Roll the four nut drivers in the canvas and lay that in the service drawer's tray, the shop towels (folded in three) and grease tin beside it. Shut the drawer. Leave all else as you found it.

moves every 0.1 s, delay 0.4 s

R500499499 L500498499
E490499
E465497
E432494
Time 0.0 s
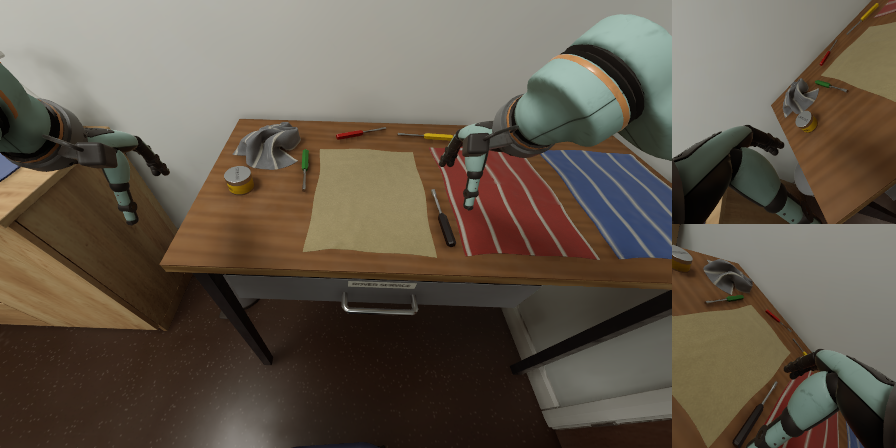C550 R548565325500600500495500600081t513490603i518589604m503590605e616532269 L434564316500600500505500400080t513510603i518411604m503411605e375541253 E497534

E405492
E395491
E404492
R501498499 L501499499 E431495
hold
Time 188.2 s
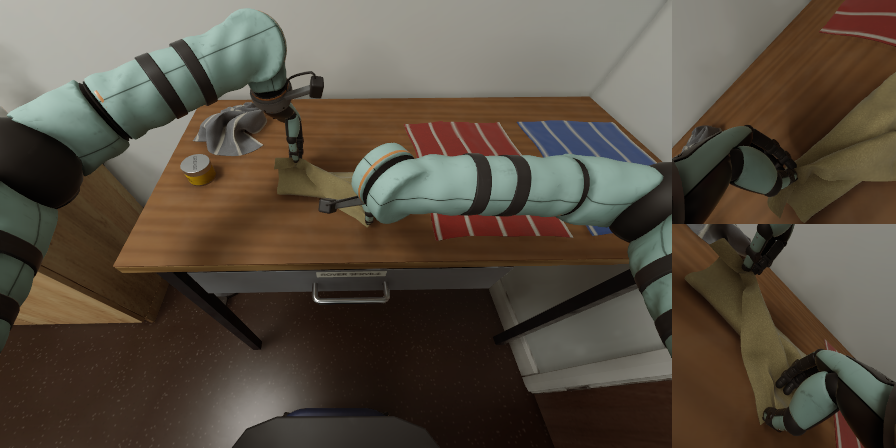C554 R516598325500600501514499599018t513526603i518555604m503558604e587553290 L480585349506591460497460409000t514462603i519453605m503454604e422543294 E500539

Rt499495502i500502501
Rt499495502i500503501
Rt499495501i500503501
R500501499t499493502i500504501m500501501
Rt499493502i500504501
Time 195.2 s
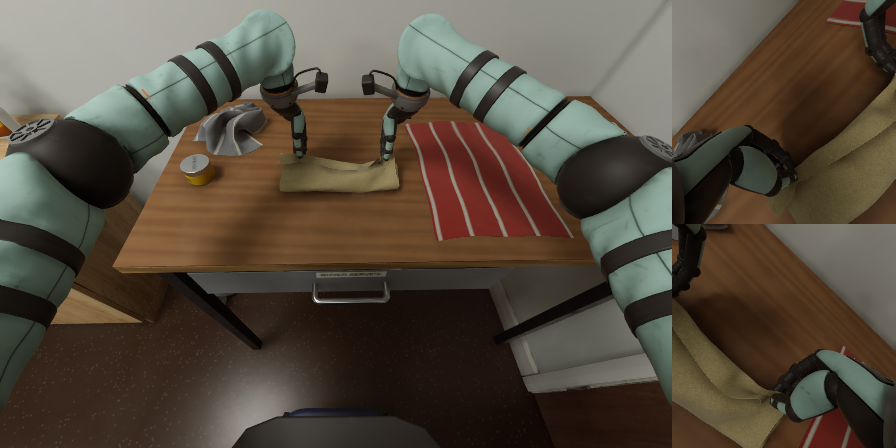C554 R527590356493588454503546588000t514537602i518548605m504547604e573549295 L481590358505588454497454411000t514462603i519453605m503454604e434545296 E500539

R500501505503499500500 L499501505503500500500
R500501505503499499500 L499501504503500501500
R500502504503500500500 L500502503504500501500
R501503503504500500500 L500503503504500500500
R501503503504500500500 L500503503504500499500
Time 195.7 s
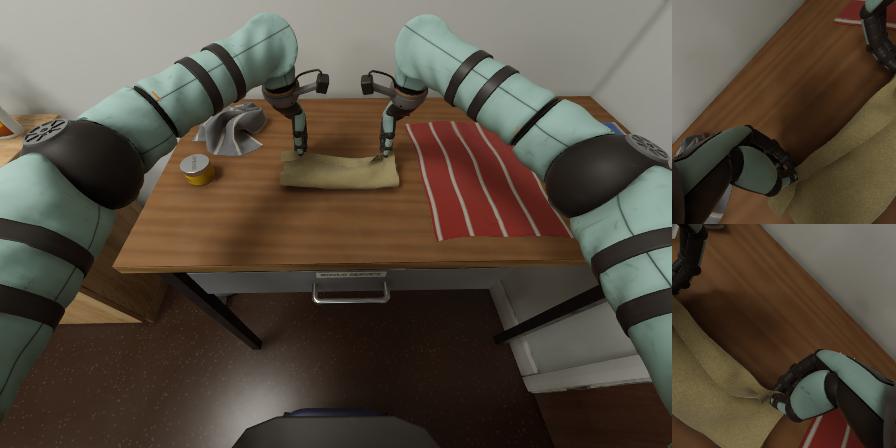C554 R527591360494590457502543590000t514537602i518548605m504547604e570549295 L481591361505590457498457410000t514462603i519453605m503454604e437545296 E500539

R501503503504500500500 L500503502504500500500
R500502502504500500500 L499503502503500500500
R500501501 L499502501502500500500
R500501500502500500500 L499501500502500500500m500502499
hold
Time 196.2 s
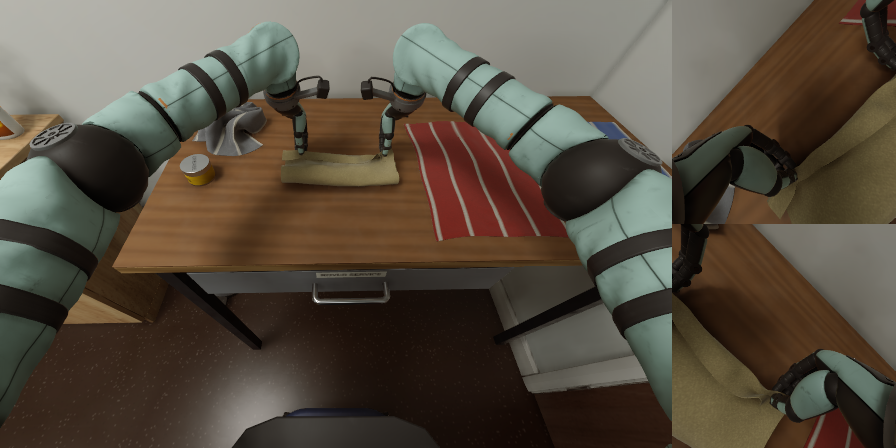C554 R527593363495593462502538593000t514537602i518548605m504547604e570550295 L481593364505593463498463407000t513462603i519453605m503454604e437547296 E500539

L500498498
hold
hold
hold
hold
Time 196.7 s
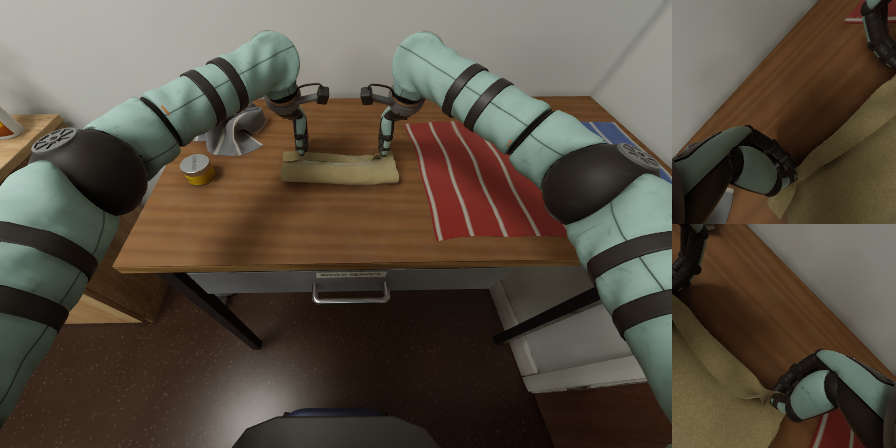C554 R527595365495594466502534594000t514537602i518548605m504547604e571551295 L481595366504594466498466406000t513462603i519452605m503454604e436548296 E500539

hold
L499498497
hold
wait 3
Rt500508497i499492497 Lt501492497
R500497498501500500500t500506498i499494498m500498499 L500498498501499500500t500496498i499506498m500501500
